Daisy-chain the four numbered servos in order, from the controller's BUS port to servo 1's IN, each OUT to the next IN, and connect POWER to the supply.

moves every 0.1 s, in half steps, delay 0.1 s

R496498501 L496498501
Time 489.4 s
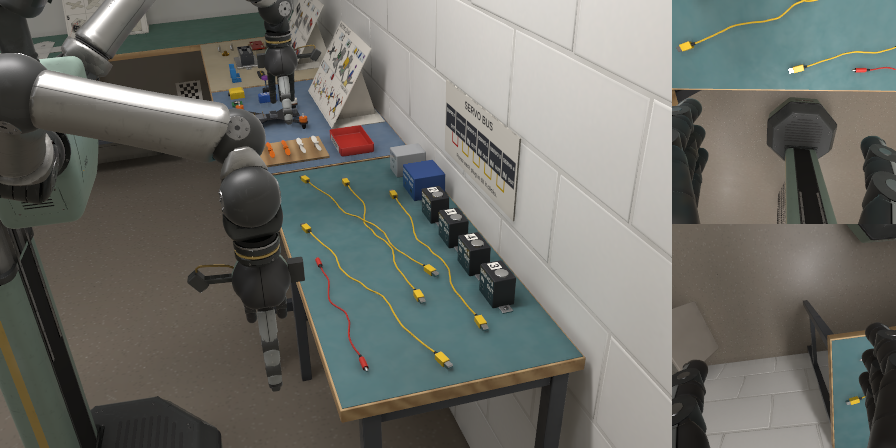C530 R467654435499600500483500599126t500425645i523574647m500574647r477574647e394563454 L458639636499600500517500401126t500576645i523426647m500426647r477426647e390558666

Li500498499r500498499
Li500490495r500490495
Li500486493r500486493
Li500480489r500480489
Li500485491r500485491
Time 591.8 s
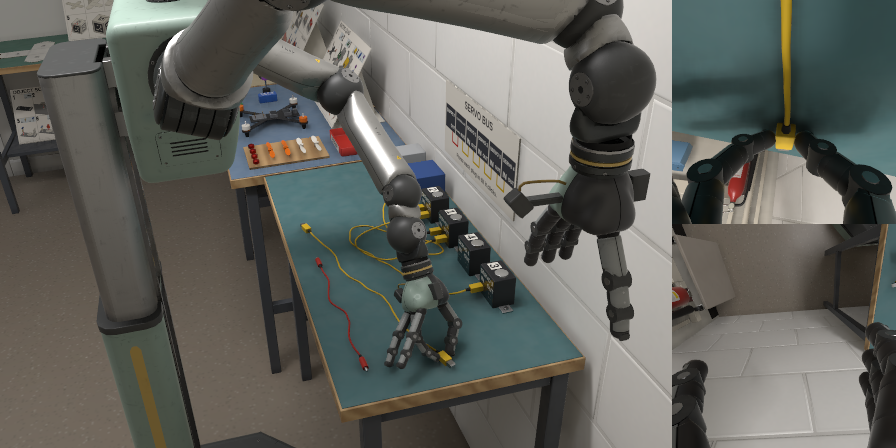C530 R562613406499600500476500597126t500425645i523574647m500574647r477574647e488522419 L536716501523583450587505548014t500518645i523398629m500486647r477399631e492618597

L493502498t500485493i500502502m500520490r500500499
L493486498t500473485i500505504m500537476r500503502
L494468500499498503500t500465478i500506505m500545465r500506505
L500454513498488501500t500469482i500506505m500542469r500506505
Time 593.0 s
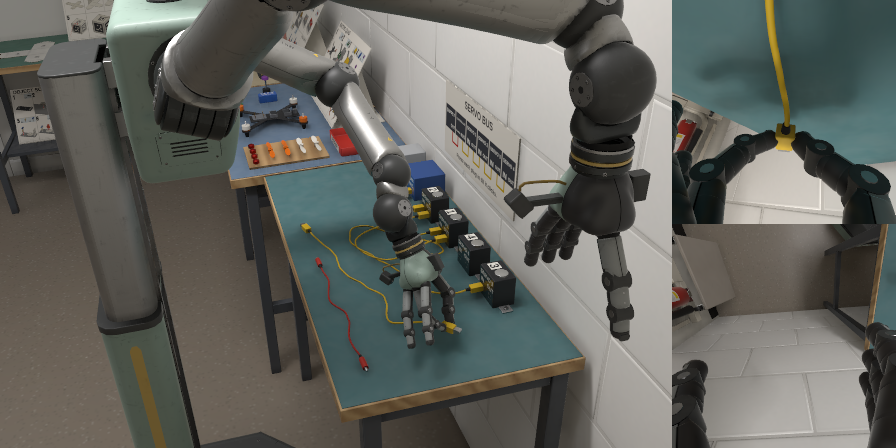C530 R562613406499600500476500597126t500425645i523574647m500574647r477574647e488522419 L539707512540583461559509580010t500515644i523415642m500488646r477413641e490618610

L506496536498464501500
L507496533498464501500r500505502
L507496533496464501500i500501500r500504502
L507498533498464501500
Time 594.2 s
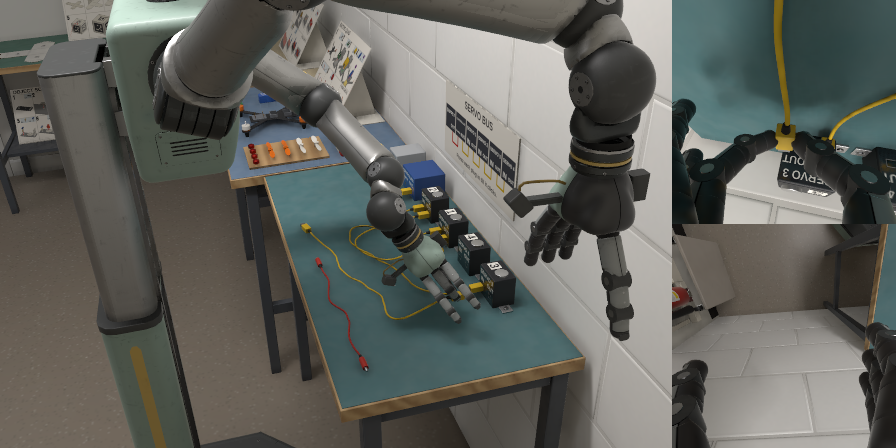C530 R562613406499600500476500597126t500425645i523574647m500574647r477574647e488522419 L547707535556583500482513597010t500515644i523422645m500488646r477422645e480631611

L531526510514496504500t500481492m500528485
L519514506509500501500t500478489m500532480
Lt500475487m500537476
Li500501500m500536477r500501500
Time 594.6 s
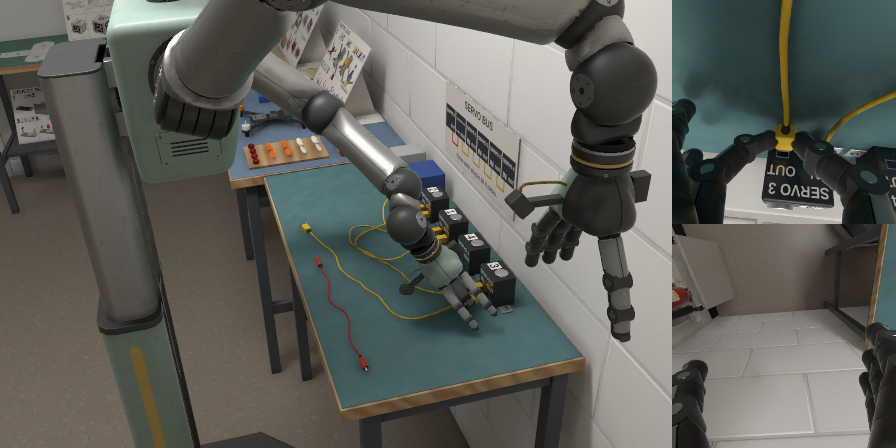C530 R562613406499600500476500597126t500425645i523574647m500574647r477574647e488522419 L554712538554584511476503597010t500515644i523422645m500488646r477422645e482631602

Lt500482491i500503501m500528484r500503501
Lt500486494m500523489
L503500501500502500500i500501500r500501500
L512500504499504503500i500499500m500523488r500499500
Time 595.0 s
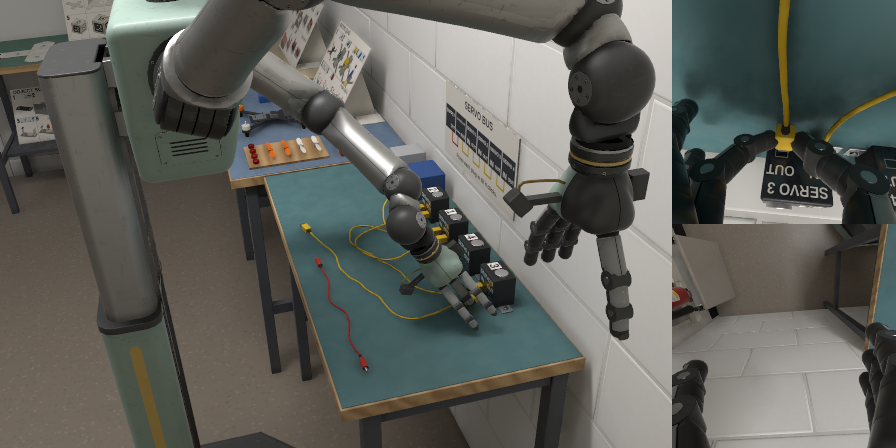C530 R562613406499600500476500597126t500425645i523574647m500574647r477574647e488522419 L554712538554583511476503597010t500515644i523424646m500488646r477424646e482631602

L518498509497504503500
L518496509
L515498507
L514498504
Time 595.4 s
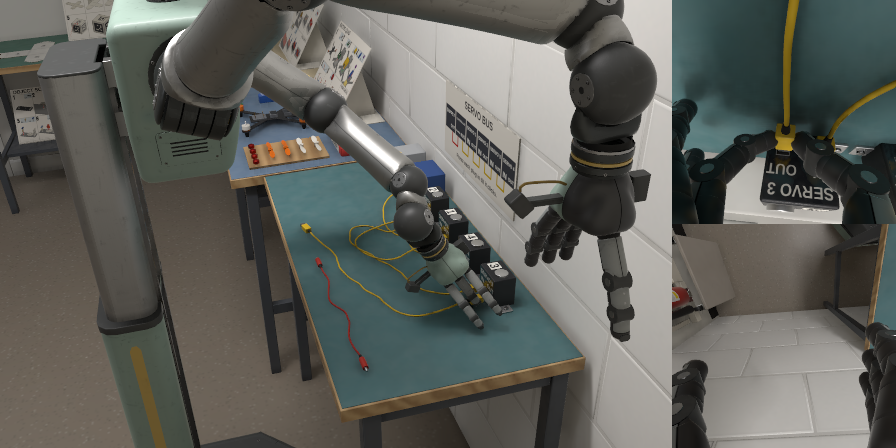C530 R562613406499600500476500597126t500425645i523574647m500574647r477574647e488522419 L557713539553584509478504597010t500515644i523423645m500488646r477423645e483629602

L512498504
L515498507t500482492i500499500m500528485
L517498507t500478489m500533480r500499500
L520498508t500475487m500537476
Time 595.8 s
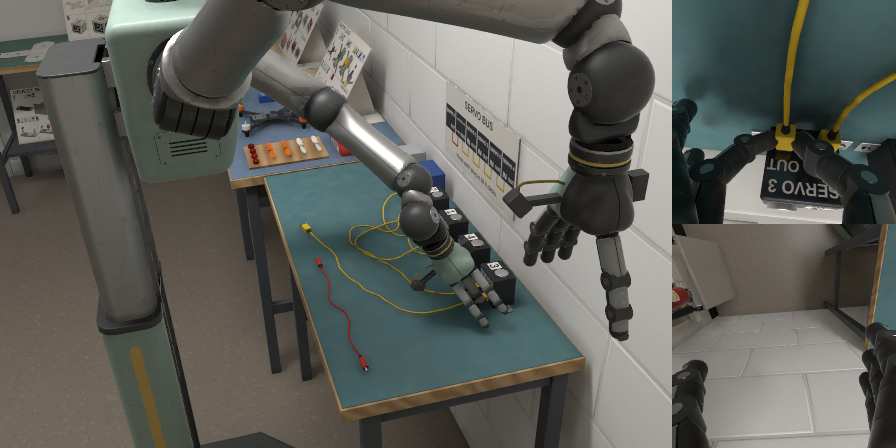C530 R562613406499600500476500597126t500425645i523574647m500574647r477574647e488522419 L560712540553585509478504598010t500515644i523423645m500488646r477423646e484629601

L520498508t500472485m500540472
Lt500470483m500543468
Lt500468481m500545466r500500499
hold
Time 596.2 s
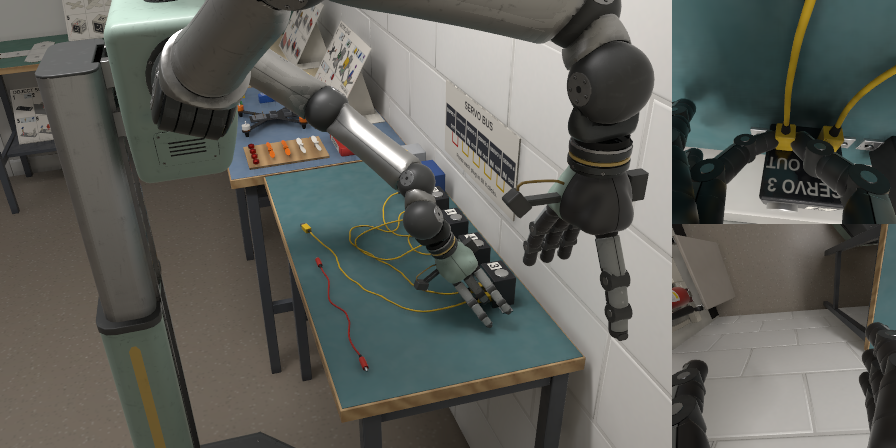C530 R562613406499600500476500597126t500425645i523574647m500574647r477574647e488522419 L561712540552585508478504598009t500515644i523422645m500488645r477422645e484628601

hold
L499500503
L487500500
L487500500
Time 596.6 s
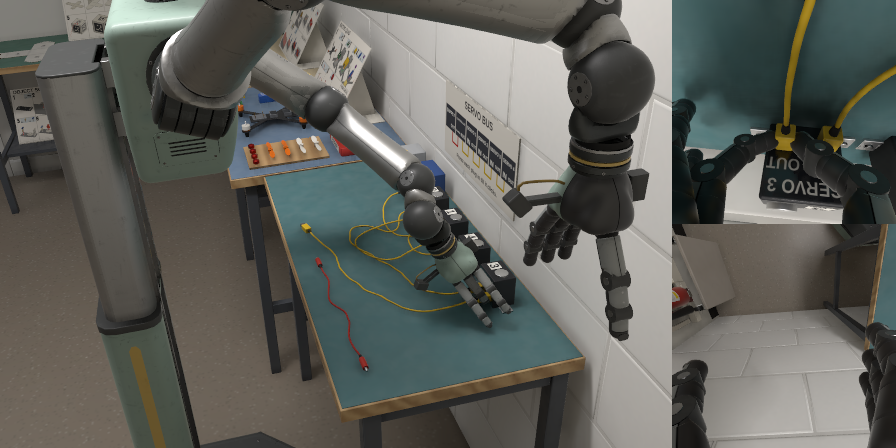C530 R562613406499600500476500597126t500425645i523574647m500574647r477574647e488522419 L561712540553585509478504598009t500515644i523422645m500488645r477422645e484628601

Lt500472484m500542470r500501501
L489498499t500469481m500545465
hold
Lt500476487m500537476
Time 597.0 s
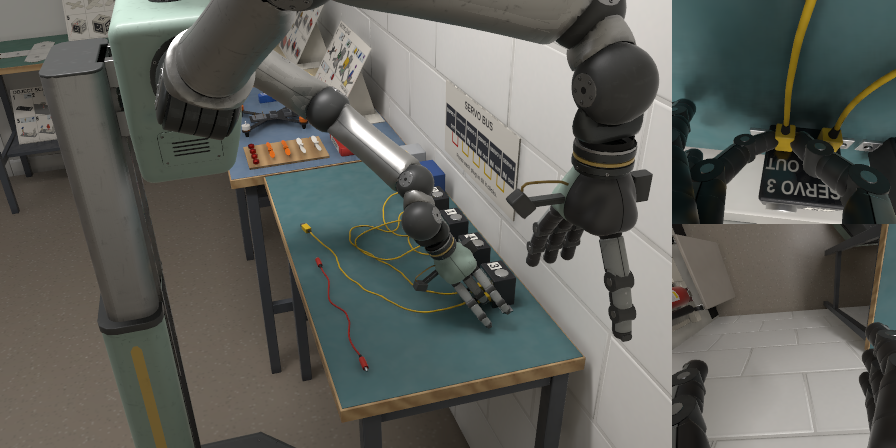C530 R562613406499600500476500597126t500425645i523574647m500574647r477574647e488522419 L561713540553584509478504597009t500515644i523422645m500488645r477422645e484629602

L494500500t500491496m500514494r500499500
L496500501t500501500m500500501
L496498501m500499500
Lt500501500
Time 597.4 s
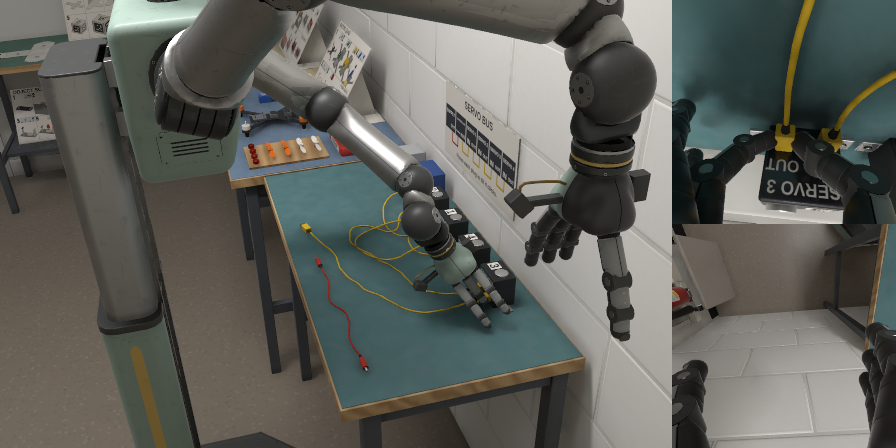C530 R562613406499600500476500597126t500425645i523574647m500574647r477574647e487522419 L561713540553584509478504597011t500516644i523422645m500487646r477422645e484629601

Lm500500499
L496496501t500501500m500500499
L487482500e503494503
L475468500
